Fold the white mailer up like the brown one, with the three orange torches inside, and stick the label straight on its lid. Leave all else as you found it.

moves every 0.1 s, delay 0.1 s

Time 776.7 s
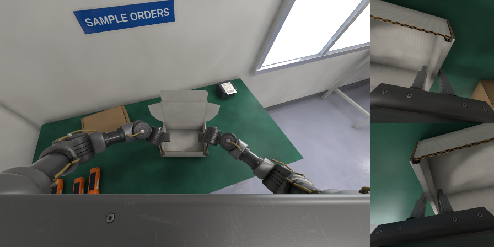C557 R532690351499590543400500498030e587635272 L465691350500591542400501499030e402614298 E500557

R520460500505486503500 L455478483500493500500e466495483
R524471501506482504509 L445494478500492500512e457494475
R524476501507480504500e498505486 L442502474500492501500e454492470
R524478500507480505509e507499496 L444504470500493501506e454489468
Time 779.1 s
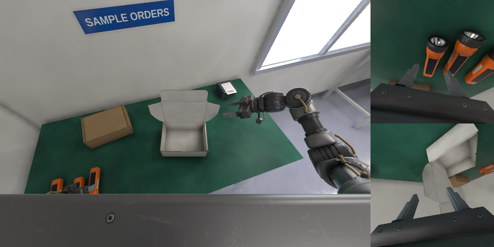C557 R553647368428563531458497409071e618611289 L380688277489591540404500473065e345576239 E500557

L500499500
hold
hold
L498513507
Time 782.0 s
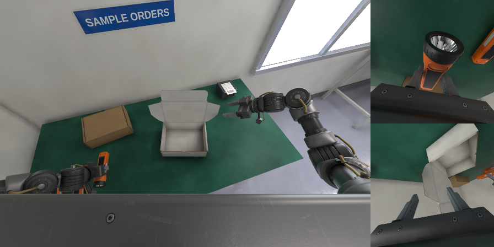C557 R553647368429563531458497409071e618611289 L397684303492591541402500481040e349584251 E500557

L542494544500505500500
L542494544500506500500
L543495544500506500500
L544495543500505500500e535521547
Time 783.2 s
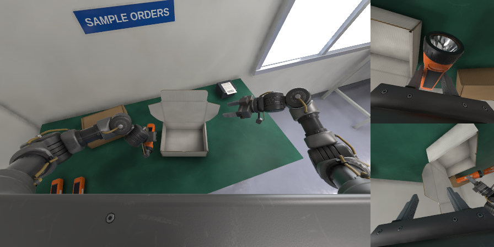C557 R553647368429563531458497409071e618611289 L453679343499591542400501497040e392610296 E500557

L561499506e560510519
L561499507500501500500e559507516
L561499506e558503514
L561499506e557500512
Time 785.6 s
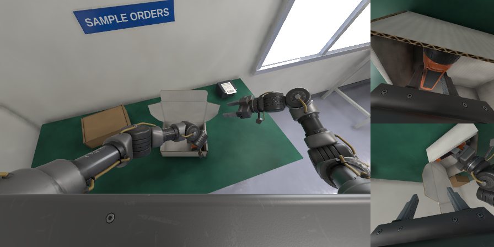C557 R553647368429563531458497409071e618611289 L516704352500591542400500498047e458612305 E500557

hold
hold
hold
hold
L498478498
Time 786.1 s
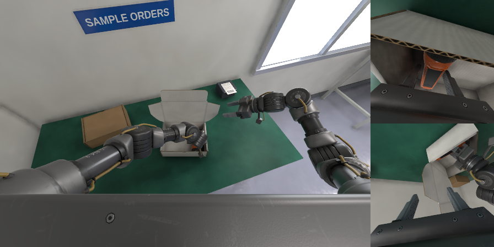C557 R553647368429563531458497409071e618611289 L516704352500591542400501498055e459612305 E500557

L495455497
L488442498e471494513
L479448496500499501500e472498508
L463466495500498501500e465505501
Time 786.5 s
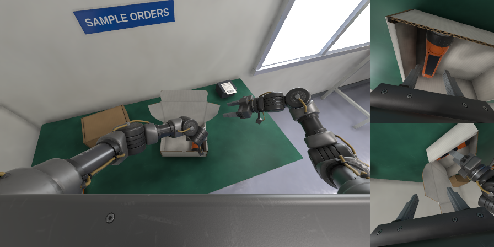C557 R553647368428563531458497409071e618611289 L513688351500591542400501498055e448611309 E500557

L449484492500496501503e456511494
L439497491500495500500e449513490
L438500490500495500505e449511489
L437502490500495500500e448508487
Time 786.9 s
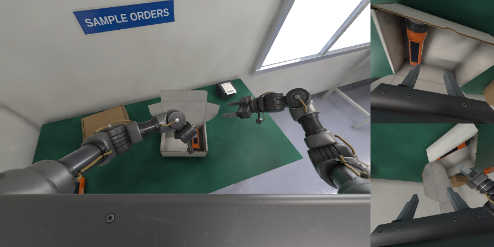C557 R553647368428563531458497409071e618611289 L495682348498591542400501493061e430615306 E500557

L438502490500495501500
L439502490499496501500
L439501491500496500503
L439501491500495500500e446493483
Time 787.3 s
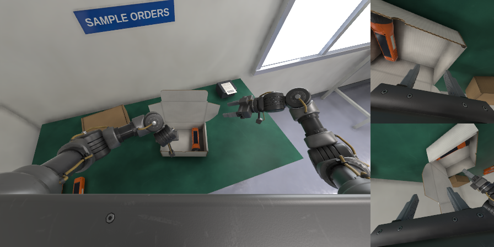C557 R553647368428563531458497409071e618611289 L471682344495591542401500488064e409616299 E500557

L440502490500495500500e447489482
L440502488499495500500e447487480
L441502486500496500500e447486475
L443501481500496500500e448484471
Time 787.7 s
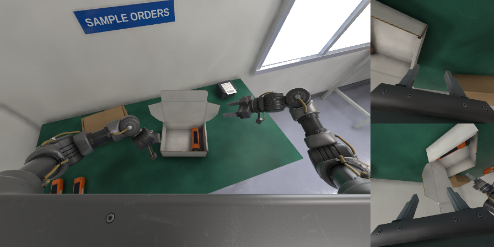C557 R553647368429563531458497409071e618611289 L451683340493591541402501482063e394613294 E500557

L444502475500496500503e449482467
L448502468500497500500e453479464
L451503463500497500500
L455503459500497500500
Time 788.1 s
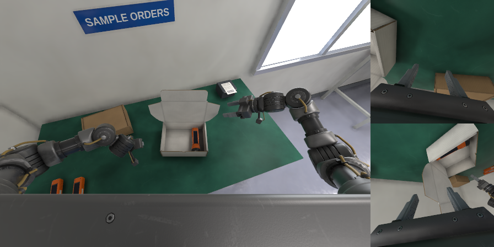C557 R553647368428563531458497409071e618611289 L429683331491591541403501477066e374606281 E500557

L457503458
L458503456500498500500
L458503457500498500500
L458503456500497500500
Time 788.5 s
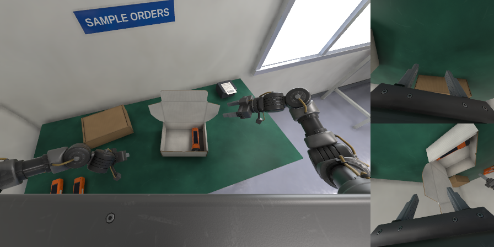C557 R553647368428563531458497409071e618611289 L412684315489591540403500474066e359597264 E500557

L458503457501497500500
L458503457501497500500
L458503457
L458503458500498500500
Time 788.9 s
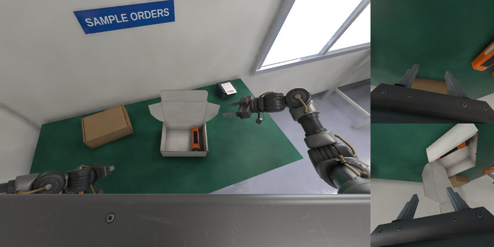C557 R553647368428563531458497409071e618611289 L396686297488591540405500470066e350585249 E500557

L458504457500497500500
L458503458
L458503457501497500500
L458503457
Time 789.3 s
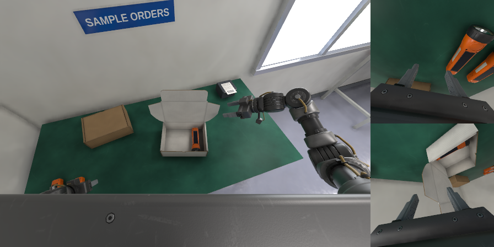C557 R553647368428563531458497409071e618611289 L378687278487591539406500467066e345573239 E500557

L461503459500498500500
L474502472
L489501488500499500500
hold
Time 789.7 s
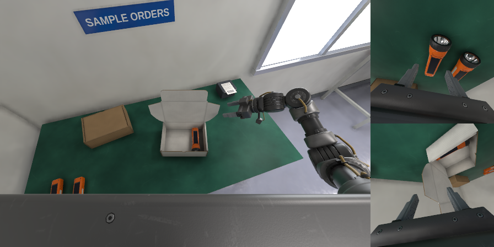C557 R553647368429563531458497409071e618611289 L365688265486591539406501465066e344569237 E500557

hold
hold
L498514506
L495528512500500500497e505521506
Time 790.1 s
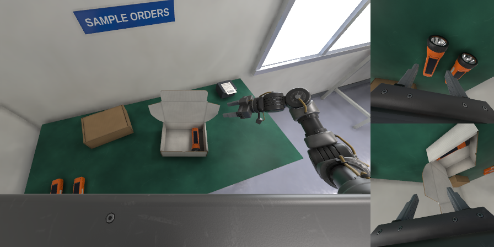C557 R553647368429563531458497409071e618611289 L365688265486591539406501465066e344570236 E500557

L494535516500501500500
L494533515
L496527511499501500495
L498520509500500500500
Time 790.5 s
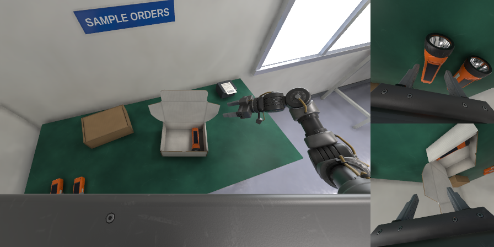C557 R553647368429563531458497409071e618611288 L363701270486591540406501466058e347580239 E500557

L499511505
hold
hold
L500499499500500500472
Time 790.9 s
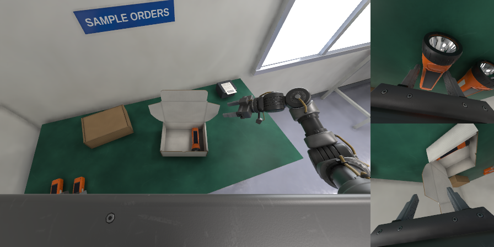C557 R553647368429563531458497409071e618611289 L362705272486591540406501466058e348583239 E500557

hold
hold
L500500500
L501497500
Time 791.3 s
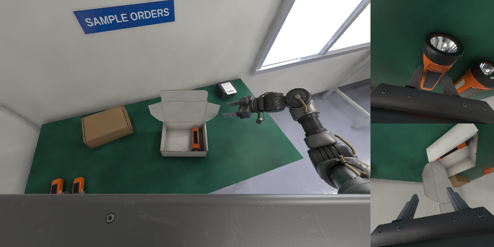C557 R553647368429563531458497409071e618611289 L362705272486591540406501466041e348583239 E500557

L503481500
L506463501500501500500
L512452506500502500500
L519453513500503500500
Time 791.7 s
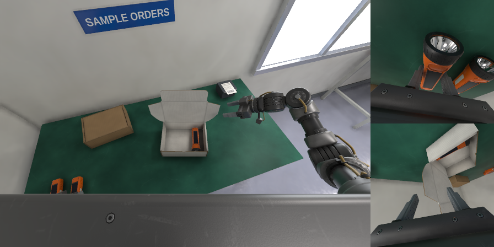C557 R553647368429563531458497409071e618611289 L364696272486591540406500466040e345573239 E500557

L530466525500504500500
L538482535500505500500
L544492544500505500500
L544495546500505500500
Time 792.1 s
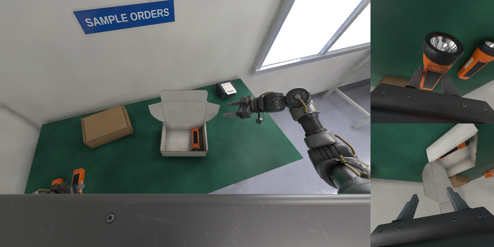C557 R553647368429563531458497409071e618611289 L375685283488591540404500472040e344572242 E500557

L544495545500506500500
L544495544500506500500e511526526
L545495544500506499500e514527531
L545495545500505499500e517528535
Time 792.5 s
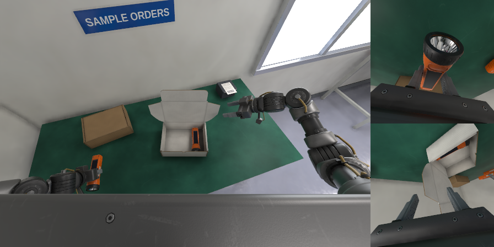C557 R553647368429563531458497409071e618611289 L392683300491591541402500479040e348582251 E500557

L545496545500505500500e521529538
L544496545500505500500
L545495544500506500500
L545495543500506500500
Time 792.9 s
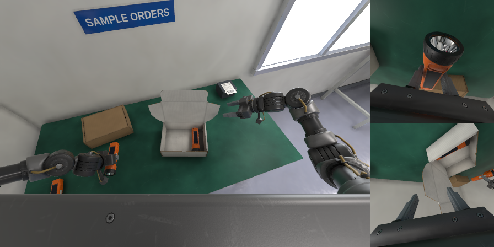C557 R553647368429563531458497409071e618611289 L409682318495591542401501486040e357593266 E500557

L546495542500505500500
L548496539500505500500
L551497535500504500500e544519546
L554498529500503500500
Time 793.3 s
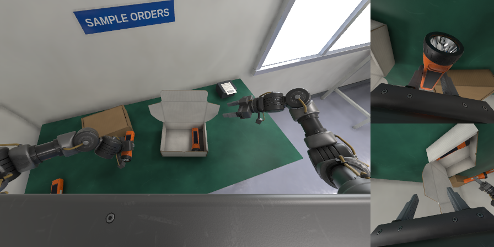C557 R553647368429563531458497409071e618611289 L428680334498591542400501493040e372602283 E500557

L558498522500502500500
L561498516500502500500
L561498512500502501500e557516531
L561499510e559513528
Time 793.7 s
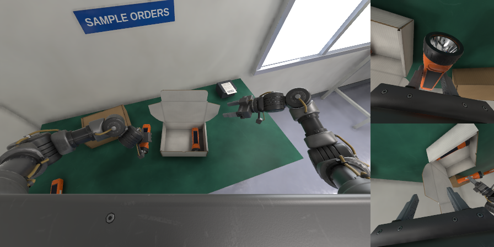C557 R553647368429563531458497409071e618611289 L447679342499591542400501496040e386607294 E500557

L562499509500501500500e560510525
L562500508
L562499509500501500500
L561499509
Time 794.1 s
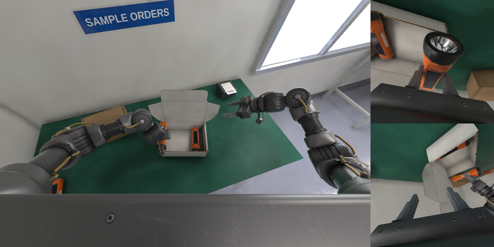C557 R553647368429563531458497409071e618611289 L474679347499591542400500497040e415612306 E500557

L561499509500501500500e558498513
L558499508e554494511
L539499505
L517499502
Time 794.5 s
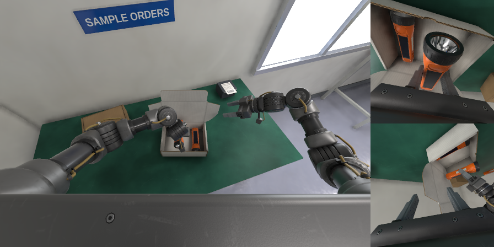C557 R553647368429563531458497409071e618611289 L497679351499591542400500498040e436611310 E500557

hold
hold
hold
hold
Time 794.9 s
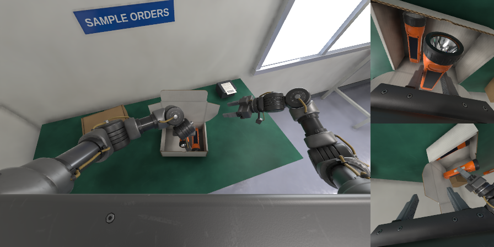C557 R553647368429563531458497409071e618611289 L499679351500591542400500498040e436611310 E500557

L501516499
L500532498
L499544497
L499542497
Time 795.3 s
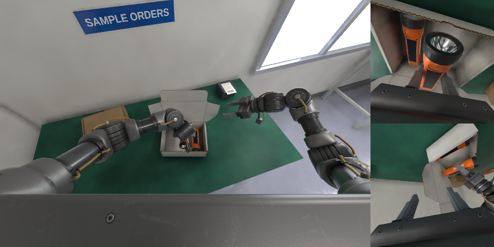C557 R553647368428563531458497409071e617611289 L498685351499591542400500498040e435612309 E500557

L499538499e505503498
L500531501e508501499
L501522503
L501517502500501500515
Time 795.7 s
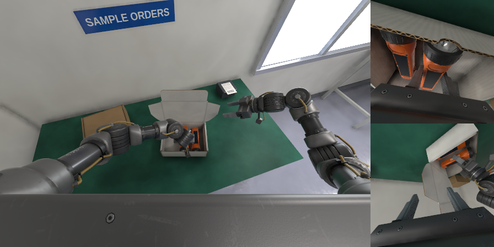C557 R553647368429563531458497409071e618611289 L499699351499591542400500498040e438613308 E500557

L499509501
hold
hold
L500500500
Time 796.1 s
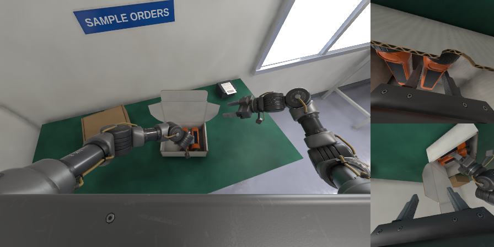C557 R553647368429563531458497409071e618611289 L499704351500591542400500499055e439614307 E500557

hold
hold
hold
hold
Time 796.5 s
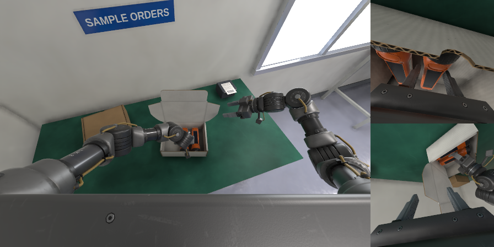C557 R553647368429563531458497409071e618611289 L499704351500591542400500499055e439614307 E500557

hold
hold
L500499500
hold
L499499500
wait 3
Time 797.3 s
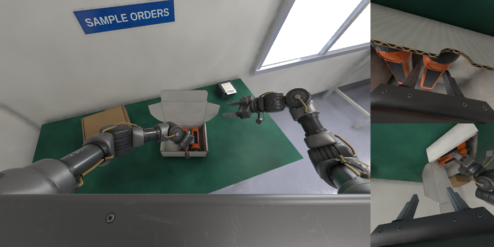C557 R553647368429563531458497409071e618611289 L498704351500591542400500499055e439614307 E500557

L499477499
L496455498e482494506
L488442498500499500500e476494506
L477449496500498500503e476498501
